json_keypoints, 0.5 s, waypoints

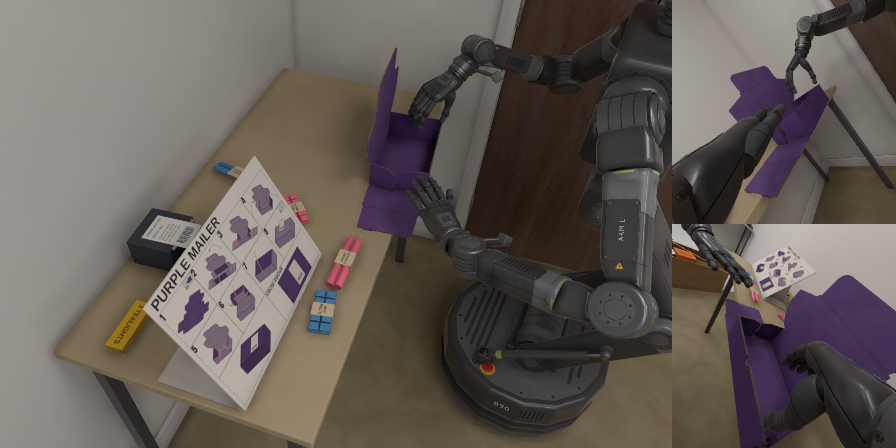R 455 -58 894, 13 17 -98, 44 88 21, 76, tips 15 1 124, 21 92 126, 4 92 125, -13 93 121, -28 94 107. L 324 237 825, 41 -44 -80, -57 56 -60, 30, tips 57 -103 74, 27 -143 97, 4 -153 102, -17 -145 97, -40 -123 85. Base. Camera 92 1179 1769, 33 -62 -71, -88 -48 1
{"right": {"points": [439.1, -77.8, 1011.6, 433.7, -100.0, 884.4, 475.5, -15.7, 904.2], "thumb": [14.8, 1.3, 124.3], "index": [20.6, 92.4, 125.6], "middle": [4.0, 92.3, 125.2], "ring": [-12.8, 93.0, 121.5], "little": [-27.6, 94.1, 107.4]}, "left": {"points": [275.4, 290.2, 920.7, 310.3, 251.2, 809.8, 338.7, 223.1, 839.9], "thumb": [57.0, -103.4, 74.5], "index": [27.1, -143.4, 97.0], "middle": [3.9, -153.4, 101.8], "ring": [-17.5, -145.2, 97.2], "little": [-39.8, -122.8, 85.4]}, "base": [0.0, 0.0, 0.000]}

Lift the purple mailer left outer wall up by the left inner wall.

{"right": {"points": [425.8, -69.3, 938.9, 407.7, -83.3, 811.7, 464.9, -8.6, 831.7], "thumb": [14.9, 1.4, 124.1], "index": [20.6, 92.6, 125.6], "middle": [4.0, 92.5, 125.2], "ring": [-12.8, 92.6, 122.3], "little": [-27.7, 94.3, 107.5]}, "left": {"points": [257.2, 292.0, 913.6, 298.2, 256.6, 803.7, 327.7, 231.1, 834.0], "thumb": [55.1, -104.2, 74.5], "index": [27.2, -143.4, 97.0], "middle": [3.9, -153.5, 101.7], "ring": [-17.4, -145.2, 97.2], "little": [-39.4, -122.7, 85.3]}, "base": [-0.1, 0.0, 0.000]}
